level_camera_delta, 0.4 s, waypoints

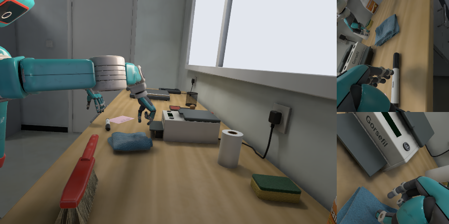R -66 208 722, -23 97 -2, 97 23 10, 12, tips 10 16 82, 10 46 83, 4 28 49, -7 27 43, -14 26 39. L -305 225 895, 0 100 0, -83 0 56, 63, tips 10 8 81, 14 -68 82, 3 -70 83, -9 -70 81, -18 -67 68. Camera 287, 2 22 97, 100 -9 0

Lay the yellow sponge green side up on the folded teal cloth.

R500492492500495498499t500500500i499500500m500500500r500500500l500500499 L500500500t500499500i500499500m500500500r500500500l500500500
